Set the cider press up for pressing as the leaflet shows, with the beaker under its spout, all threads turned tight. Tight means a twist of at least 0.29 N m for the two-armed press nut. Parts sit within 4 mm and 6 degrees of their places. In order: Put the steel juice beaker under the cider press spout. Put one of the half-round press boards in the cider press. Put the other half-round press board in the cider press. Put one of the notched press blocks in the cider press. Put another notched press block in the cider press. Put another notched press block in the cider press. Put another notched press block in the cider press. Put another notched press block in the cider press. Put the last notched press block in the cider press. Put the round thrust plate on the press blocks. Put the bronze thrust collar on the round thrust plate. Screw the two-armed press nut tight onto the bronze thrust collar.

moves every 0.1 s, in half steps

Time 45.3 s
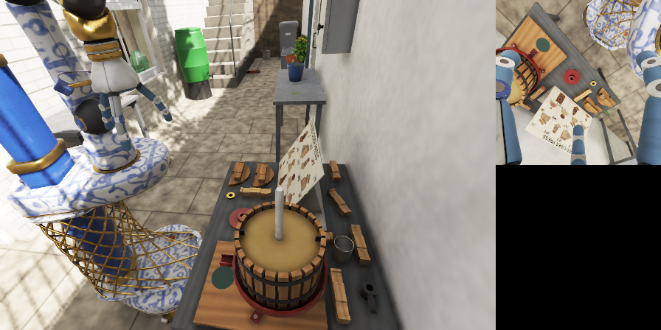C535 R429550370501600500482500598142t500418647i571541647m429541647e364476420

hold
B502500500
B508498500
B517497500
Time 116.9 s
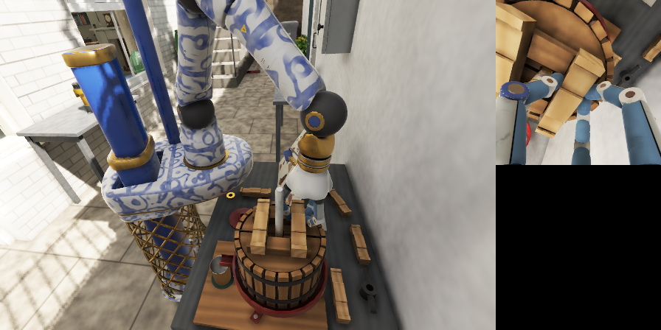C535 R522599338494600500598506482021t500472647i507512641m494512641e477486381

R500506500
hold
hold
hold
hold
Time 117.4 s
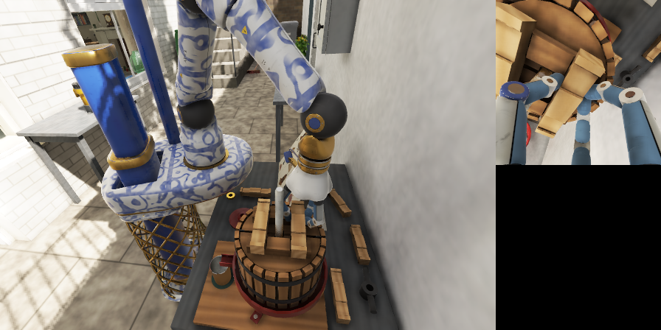C535 R522599338493600500598507482021t500472647i507512641m494512641e477487381

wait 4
R500500500500500500500t500520492i494488495m506487494
R500498500t500506498i499496499m501496499
R502496501t500499500i501500500m499500500
R501492503t500499500i501501500m499501500
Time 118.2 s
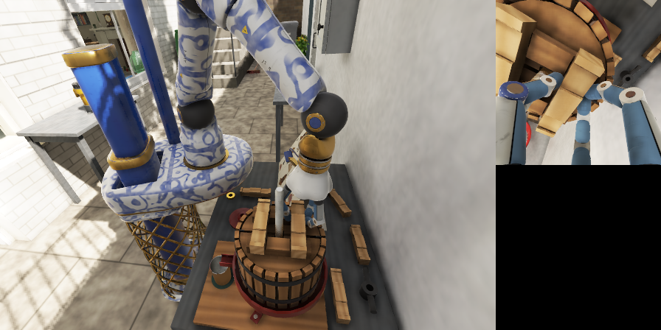C535 R522599338493600500598507482024t500470648i508513641m493513641e477487381

R499484502t500499500i502501500m498501500
R500474500t500499499i502501500m498501500
R502458501t500495499i510503502m490503502
R506450505t500489499i518505504m480506504
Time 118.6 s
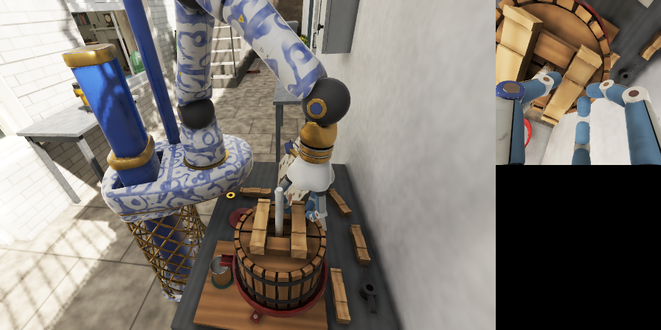C535 R523592339494600500598506483032t500467647i513515642m488515642e475485383

R521450515t500493499i519505504m480505504
R543454526t500502500i511501503m488501503
R570468544t500501500i510502502m490502502
R591484559t500499500i507502501
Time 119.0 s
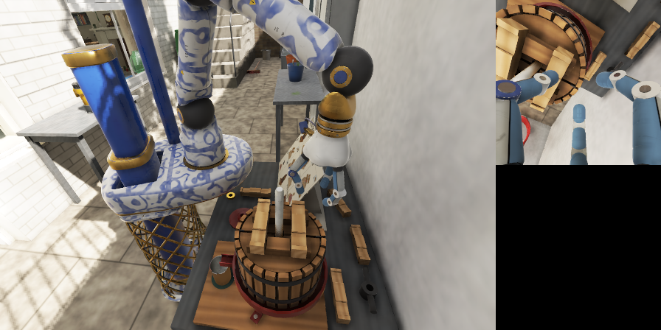C535 R534584346493600500598507482054t500464647i529518646m471518646e477484387

R602504569m495502501
R601522571m497501500
R595540574
R589552578
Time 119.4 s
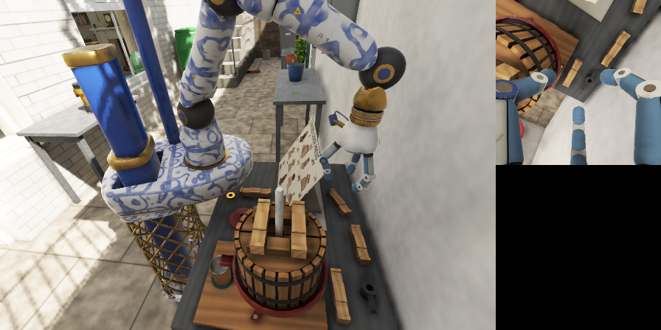C535 R555590362492600501598508482062t500461646i533520646m467520646e489489387

R577566579
R565576580e562540502
R555584579499498497500
R546588579
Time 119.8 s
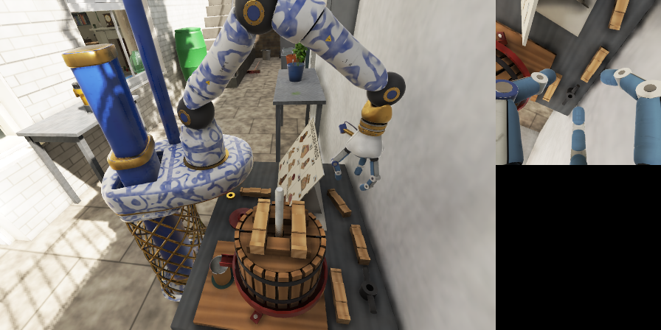C535 R568606379492600500598508483062t500461646i533520646m467520646e503498388

R538594581502492496500
R533596581503486495500
R529596577501478494500
R526598578502472492500
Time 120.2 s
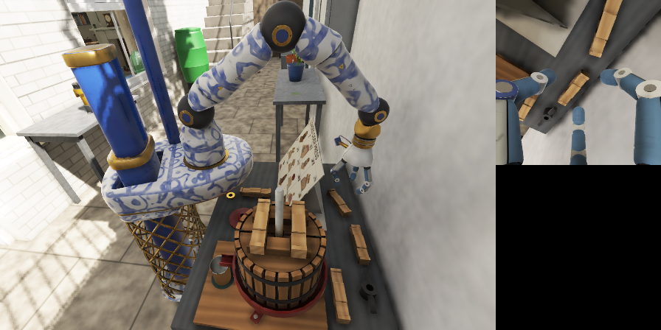C535 R575627396495600500600505495062t500461646i533520646m467520646e516508393

R527600576502470492500
R524598572502470492500
R521592564502474492500
R517582551501480494500
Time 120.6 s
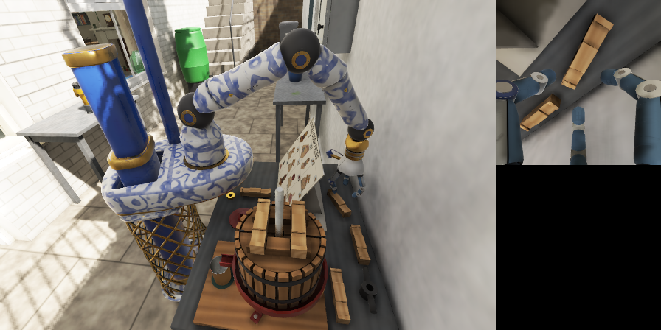C535 R580648411499600500599501515062t500461646i533520646m467520646e527521399

R513566533500488496500
R506550519
R502526505
hold
